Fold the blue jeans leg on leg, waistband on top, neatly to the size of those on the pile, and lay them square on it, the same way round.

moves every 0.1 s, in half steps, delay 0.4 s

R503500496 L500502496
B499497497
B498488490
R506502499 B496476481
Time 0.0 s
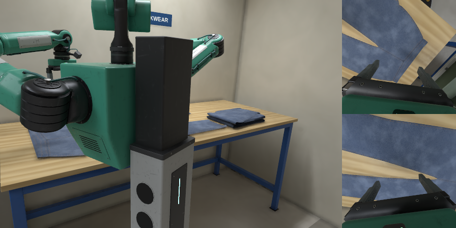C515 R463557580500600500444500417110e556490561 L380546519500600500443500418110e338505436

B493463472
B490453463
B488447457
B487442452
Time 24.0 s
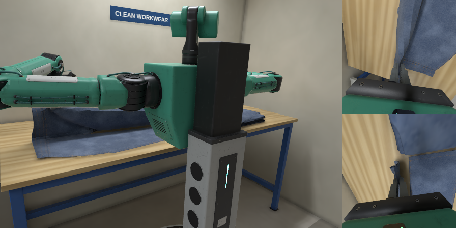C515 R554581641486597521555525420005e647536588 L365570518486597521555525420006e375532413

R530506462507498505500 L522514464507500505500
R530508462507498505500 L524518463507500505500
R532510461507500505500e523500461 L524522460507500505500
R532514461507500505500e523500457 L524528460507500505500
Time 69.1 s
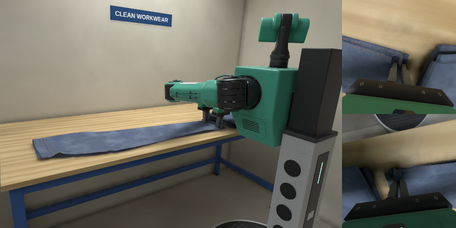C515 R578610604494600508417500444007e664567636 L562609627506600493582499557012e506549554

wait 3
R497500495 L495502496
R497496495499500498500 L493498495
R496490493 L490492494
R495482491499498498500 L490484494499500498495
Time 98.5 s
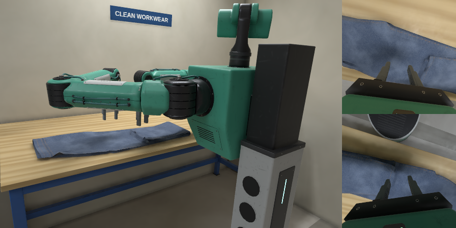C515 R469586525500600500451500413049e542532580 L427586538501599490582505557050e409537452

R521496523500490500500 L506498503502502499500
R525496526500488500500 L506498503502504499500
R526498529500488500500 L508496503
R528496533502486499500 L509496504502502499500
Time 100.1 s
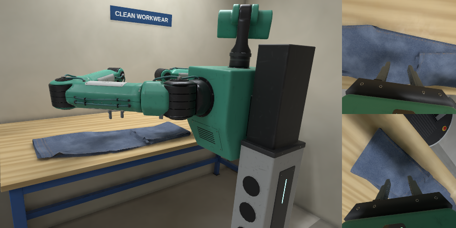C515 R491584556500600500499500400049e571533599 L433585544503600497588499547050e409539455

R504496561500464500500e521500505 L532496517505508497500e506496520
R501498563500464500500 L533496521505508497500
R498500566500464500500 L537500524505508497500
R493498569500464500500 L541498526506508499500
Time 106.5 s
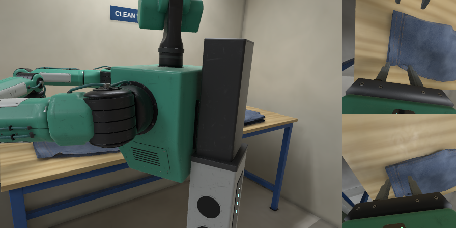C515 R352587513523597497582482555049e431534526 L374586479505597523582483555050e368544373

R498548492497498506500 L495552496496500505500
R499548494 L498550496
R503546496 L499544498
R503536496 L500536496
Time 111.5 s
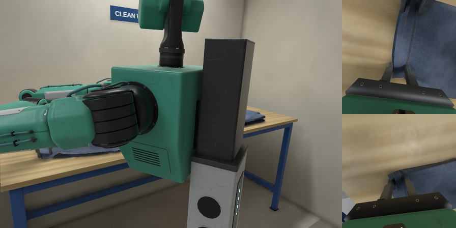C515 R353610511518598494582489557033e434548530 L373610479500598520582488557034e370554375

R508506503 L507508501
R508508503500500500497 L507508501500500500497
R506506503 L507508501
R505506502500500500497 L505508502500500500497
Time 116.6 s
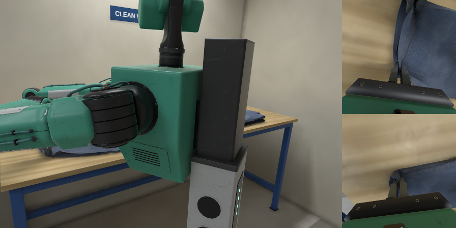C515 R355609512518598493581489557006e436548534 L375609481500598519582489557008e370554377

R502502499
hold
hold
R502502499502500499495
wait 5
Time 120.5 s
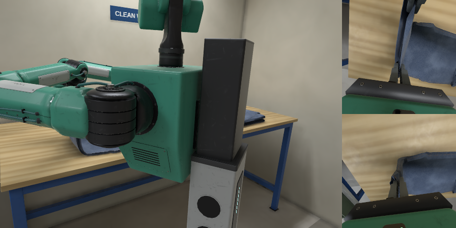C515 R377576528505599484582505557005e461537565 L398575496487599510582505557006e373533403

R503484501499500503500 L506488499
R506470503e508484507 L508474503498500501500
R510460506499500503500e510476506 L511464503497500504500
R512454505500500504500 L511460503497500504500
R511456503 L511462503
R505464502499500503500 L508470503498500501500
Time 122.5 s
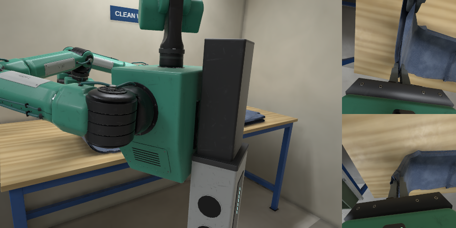C515 R382563531502598483582508557005e466531568 L402563499485599508582508556006e376525409

B468444503
B469443500
B469442498
B470443498
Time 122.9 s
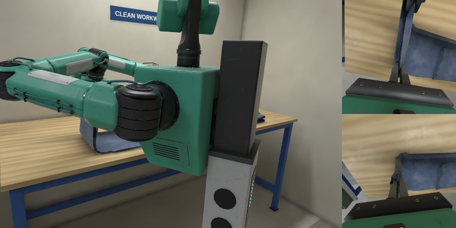C515 R396564542502598482582509557005e478531577 L417564511485599508582508557006e388525419

B471445499
B473448498
B475453498
B477459499
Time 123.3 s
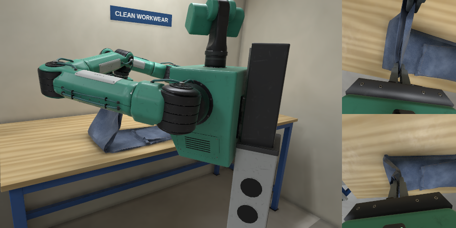C515 R420563558502598483582509557005e502531593 L441563526485598508582508557006e412525434

B481465499
B486473499
B491482498
B496492498
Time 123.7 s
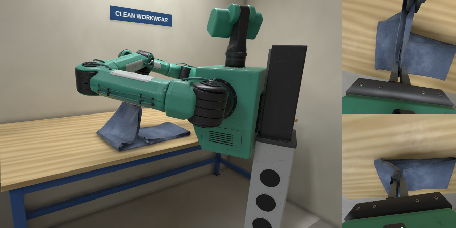C515 R441563574502598482582509557005e523531609 L462563542485598508582508557006e434525449

hold
hold
hold
hold
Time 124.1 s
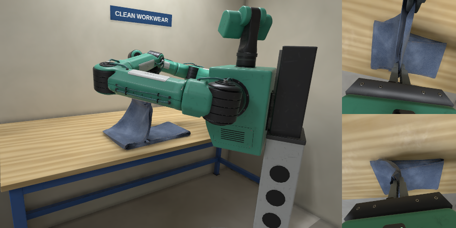C515 R451563580502598482582509557005e534531617 L472563549485598508582508557006e445525457

hold
hold
hold
hold
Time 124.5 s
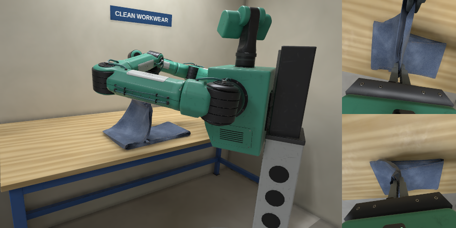C515 R450563580502598483582509557005e535531617 L471563548485598508582508556006e445525458

hold
R504502500 L504502500
R508506503 L508506503
R512508505498500501500 L513508503499500503500
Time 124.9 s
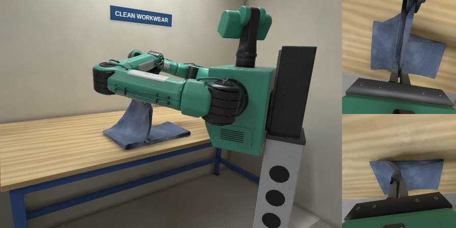C515 R451563581502598482582509557005e535531618 L471563549485599508582508557006e445525458

R513508504 L513510504
R517510507499500503500 L518512509499500503500
R522514509499500503500 L522516509
R527518513497500504500 L529518512497500504500
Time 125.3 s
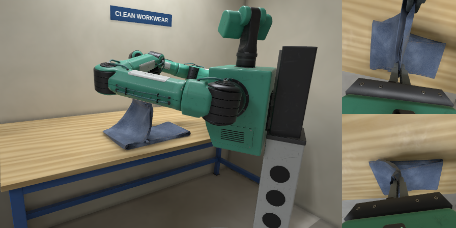C515 R452564581502598482582509557005e536532618 L472564549485598508582508557006e446525459

R530522514497500504500 L532522515496500505500
R536526517497500504500 L537526519496500505500
R539530523496500505500 L538532521497500504500
R541536524497500506500 L541534524498500505500
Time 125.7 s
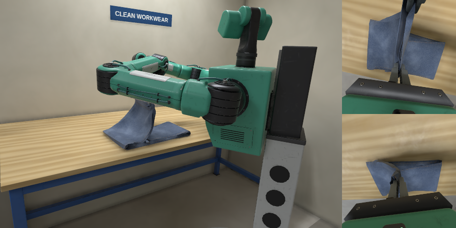C515 R456567583500598481582511557005e540534621 L476567552483598507582510557006e447526463

R544538524497500506500 L544538524497500506500
R545540526496500505500 L545542526497500506500
R543542527496500505500e560516521 L545544526497500506500
R541544526497500504500 L544544524497500504500
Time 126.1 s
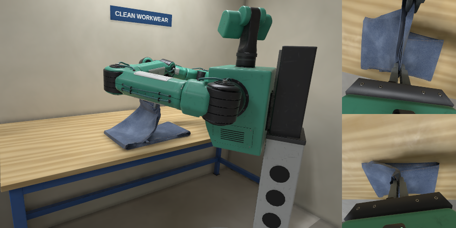C515 R463573588496598479581515556005e550538626 L484573557479598504581515556006e451527471

R541542526497500504500 L540542524497500504500
R539542523497500504500 L537542524497500504500
R535538520497500504500 L535540520497500504500
R530536518499500503500 L532536517499500503500
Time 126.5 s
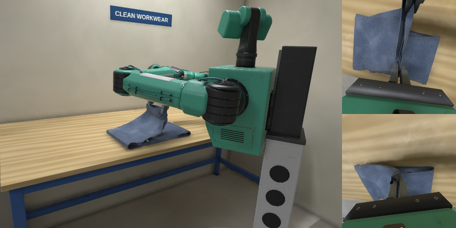C515 R473582594492597476580520556005e563543632 L494582563475597501581520556006e457530481

R526532516499500503500 L526532516499500503500
R523528513 L522528511499500503500
R519522510 L520524508
R514518509498500501500 L514520506
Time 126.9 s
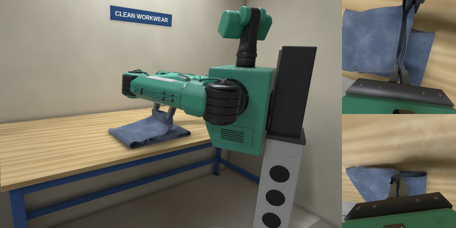C515 R481591600490596474580524555005e575547634 L501591568472596499580523556006e464534490

R510514506 L512516505501500502500
R509510504 L508512503
R508508503501500502500 L507508501
R505506502 L504506500498500501500
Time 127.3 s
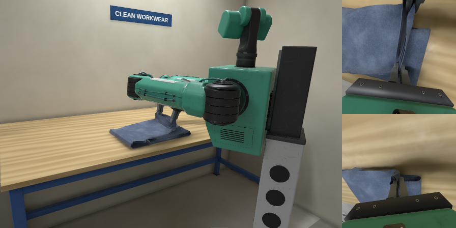C515 R485597603489596473579525555005e581548635 L506597571471596499579525555006e468537495

hold
hold
hold
hold
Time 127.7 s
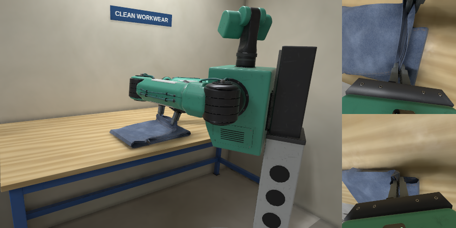C515 R487599604488595473579526555005e584549635 L507599572470595499579525555006e470538496

hold
R502502499 L504502498502500499500
R504506500501500497500 L504506498
R508510503 L507510501501500497500
R511514503503500496500 L511514503501500497500
R512518505 L511516503503500496500
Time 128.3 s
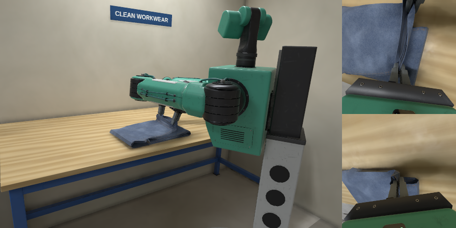C515 R487600604488595473579526555005e584549635 L508599572470595498579526555006e471538497

R510518506503500496500 L509516504
R509512504 L507510501
R505508502 L507506501502500499500
R503504501502502499500
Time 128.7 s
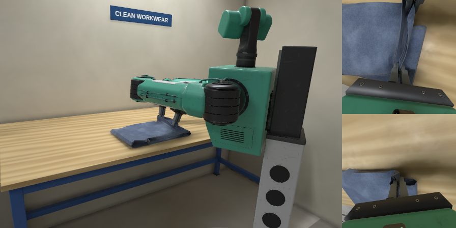C515 R488602605490596473580524556005e585550635 L509602573472596499580524555006e471540497

hold
R502500499 L501502497
hold
hold
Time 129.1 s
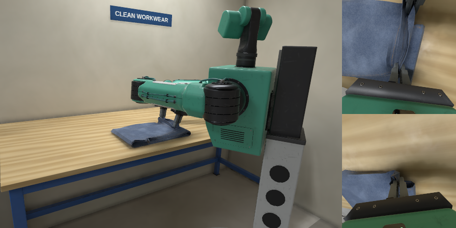C515 R489605606491596474580523556005e586551635 L510603574473596501580522556006e472541498

hold
R502500499504500498540 L501502497501500497540
R502500499506500495540 L501502497503500494540
R500500500509500491540 L501500497506500490540
R499498498509500486528 L501500497509500486521
R501496497511500483500 L504500498511500483500
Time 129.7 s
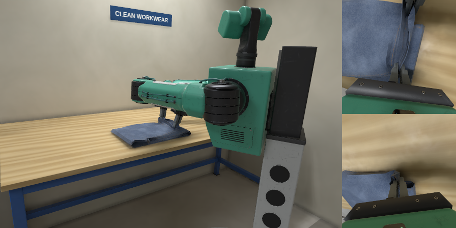C515 R489605606491596474580522555005e586551635 L510604574473596501580522556006e472541498

R502498499515500481500e457486495 L502500499515500481500
R502498499514498484500 L502498499513500482500
R502498499512498485500 L501498497511500486500
R502500499508500489500 L502500499508500489500
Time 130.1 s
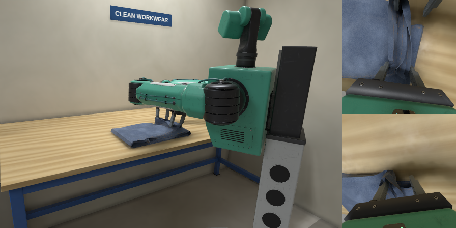C515 R490604606497598479582514556060e582550635 L511604574480598505581514556061e469543495

R501500497505500493500 L502502499505500493500
hold
L501500497
hold
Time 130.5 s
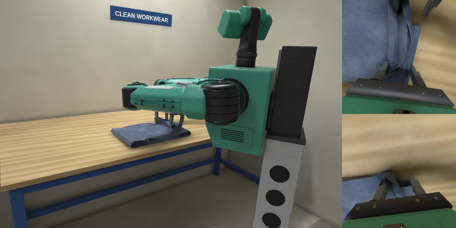C515 R490604606510599489582498557060e574548634 L511603575492599514582499557061e464547489

hold
hold
hold
R499500498
R499498498
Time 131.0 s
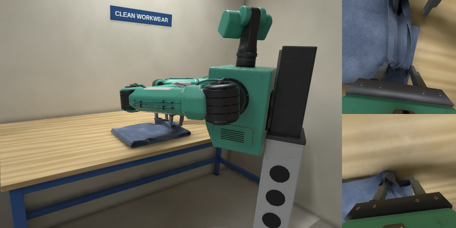C515 R490604606513599491582494557060e572548633 L511603575495599516582495557061e463548487

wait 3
R501496497 L500502496
R501490497 L496502493
R501484497 L495502494
R501478497 L495504494
R501472497 L497506495
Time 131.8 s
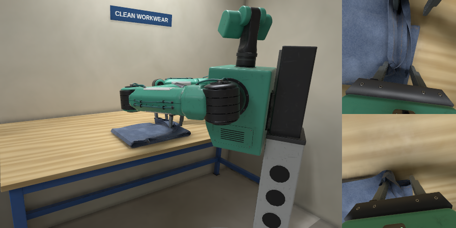C515 R490603606513599491582494557060e572547633 L511603575495599516582495557061e463548487

R499468498500502500500 L500508496
R499470498 L503510496
R499476498 L504510500
R493484495 L508506503
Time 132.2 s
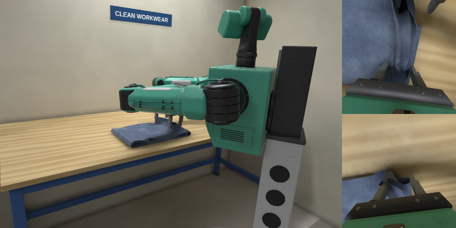C515 R490600606513599491582494557060e572546634 L510603574495599516582495557061e462548486

R485490492 L512502505
R479494490 L518502509502500499497
R479496490 L523500513502500499490
R484498490 L526500516500500500504
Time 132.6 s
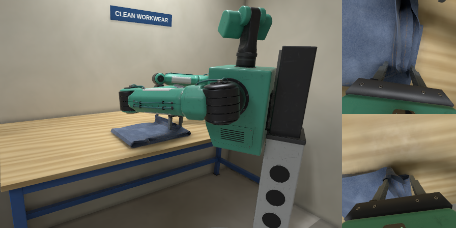C515 R489594606513599490582495557060e572544634 L510605574495599516582495557061e462549486

R487500493 L529498517500500500509
L529498517
L530498518
L532500517
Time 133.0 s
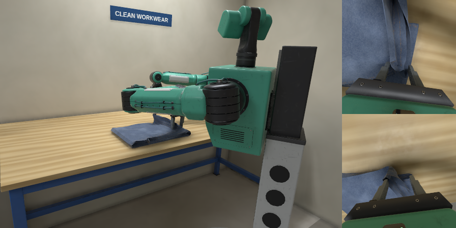C515 R485592605513599490582494557060e568544633 L513605576495599516582494557052e464549489

L532498517
L528498515
L523496510
L514494506
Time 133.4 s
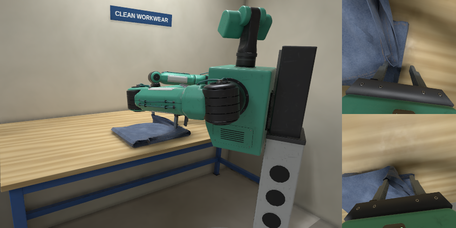C515 R484592604514599490582494557060e566544632 L519605580495599516582495557061e469549494

L508492503
L506488499
L505484497
L504482495
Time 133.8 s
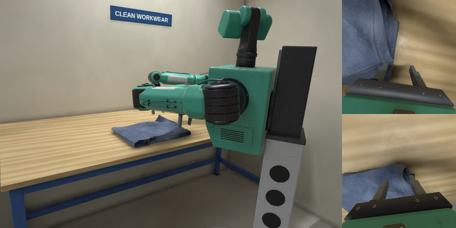C515 R484592604513599490582494557060e566544632 L524604584495599516582495557061e474549499

L503482496
L503484496
L503488496
L503490496
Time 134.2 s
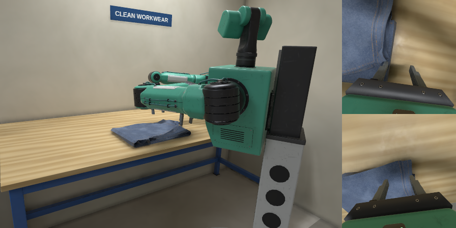C515 R484592604513599490582495557060e566544632 L526601585495599516582495557061e474547499

L503492496
L503492496
L503494496
hold
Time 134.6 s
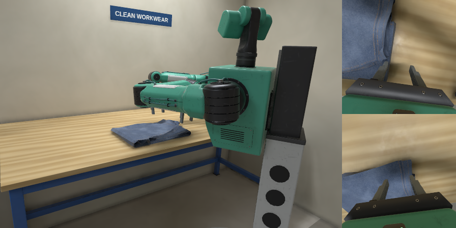C515 R484592604513599490582495557060e566544632 L526598584496599516582494557061e474545500

L501500497
hold
hold
R498500496 L498500496
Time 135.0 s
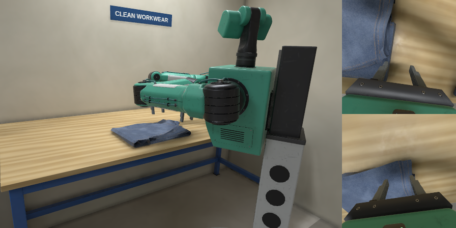C515 R484592604513599490582495557060e566544632 L527596584495599516582495557061e474544500

R494500497 L494500497 B499500498
R488500495500498500500 L489500497 B497500496
R482500491 L485500497500498500500 B495500495
R475498491501498502500 L478500496500496500500 B493499494
R470498491501496502500 L470500495500496500500 B491499492
R465500489500494500500 L469500496500496500500 B490499490
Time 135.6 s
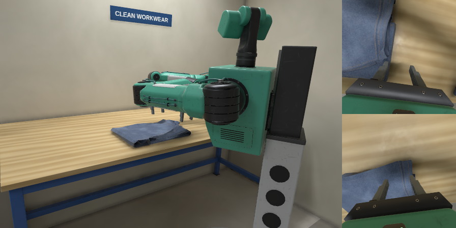C515 R483592605513599490582495556060e566544632 L526596584496599516582494557061e474544500

R460502489 L461500495500496500500 B489499488
R455502487500496500500 L457502495500494500500 B487499487
R450500485501494502500 L454502494500494500500 B486499486
R447500485501494502500 L452500494501494502500 B486499485
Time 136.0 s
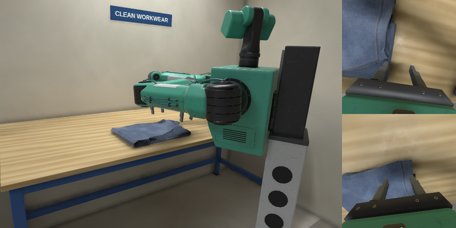C515 R483592604513599490582495557060e566544630 L526596584496599516582495557061e475544499

R444500484502494499500e443496473 L447500494501494502500 B485499484
R443500485502492499500e440492470 L445502494500494500500e481506481 B485500483
R440500484501492502500e439494469 L445500494500492500500e481508481 B484499483
R437500483501494502500 L443500494500492500500e482504482 B484499483
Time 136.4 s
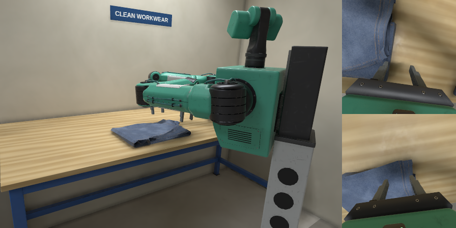C515 R483592604513599490582495557060e567545624 L526596584496599516582494557061e477544497

R434502485500494500500 L438502498500494500500e485504483 B484498484
R430506487500492500500 L435504496500494500500e485502485 B484499482
R434504485501492502500 L438502494502492499500 B484499482
R441502486502494499500 L445500494502492499500 B485500483
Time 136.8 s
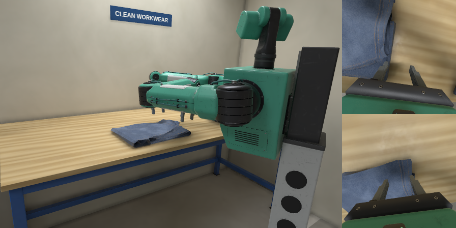C515 R484592604513599490582495557060e568543617 L527595584495599516582495557061e479545496

R443498486502494499500 L449498497500494500500 B485500484
R443502486501494502500 L449502497500494500500 B486499485
R450504490501494502500 L452504498500494500500 B487499486
R453506497500496500500 L456506502 B487500487
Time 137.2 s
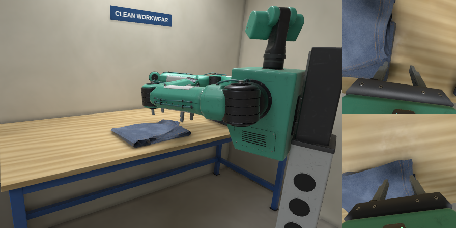C515 R484592604513599490582495557060e568542607 L527596584496599516582494557061e482545493

R458508497500496500500 L463506503500496500500 B487500488
R462506497500496500500 L467504501500496500500 B489500490
R470506498 L472504503500496500500 B492500492
R472506499500498500500 L477506503 B495499494
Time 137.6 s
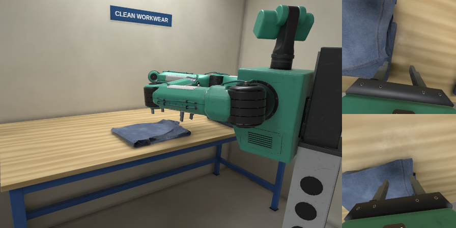C515 R484591603513599491582495557060e566541596 L526595583496599516582494557061e485545492

R478506500 L482506500 B497499496
R487504500 L489504501 B499500497
L496502500500498500500
hold
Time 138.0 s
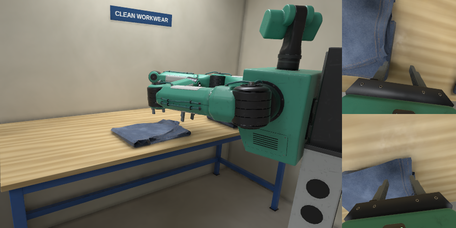C515 R485591603513599490582495556060e565541586 L527595583496599517582494557061e488545492

hold
hold
R498504501498500501504 L497504499498500501494
R502506499497500504500 L497504495
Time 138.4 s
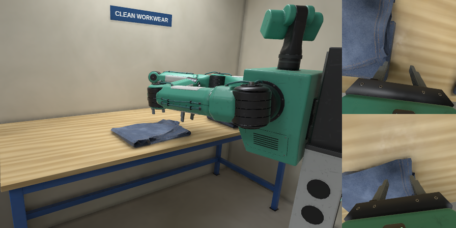C515 R485592603513599490583495556060e565540583 L527595583496599516582494557061e488545492

R506508499497500504500 L495504491497500504500
R511508499496500505500 L494506488497500506500
R514510497493500508500 L494506483495500507500
R521510496490500512500 L493506477493500508500
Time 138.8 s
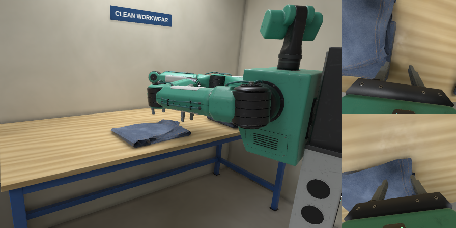C515 R485592603512599489583496556064e565540583 L527596583495599516582495557055e488545492

R525512496489500514500 L492508472492500511500
R529514494489500514500 L492508471492500511500
R530514493488500515500 L491508469490500512500
R528512492488500515500 L491508469490500512500
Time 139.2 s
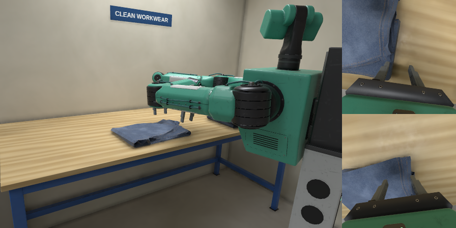C515 R488593603507599486583502556064e572543590 L526596580491599513582500557055e488544491

R526510493489498513500 L492508472492500511500
R523510493490498512500 L492506475493500508500
R517510494492500511500 L492506480492500506500
R512510496495500507500 L494506485494500505500
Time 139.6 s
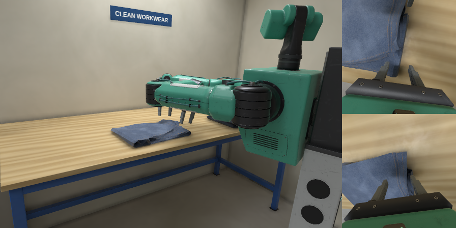C515 R495595601495598478581516556064e585548599 L525597573482598507582511557055e486542490

R508506498496500505500 L497504490497500504500
R504504500 L496504493499500503500
R500504500498500501500
R497504499
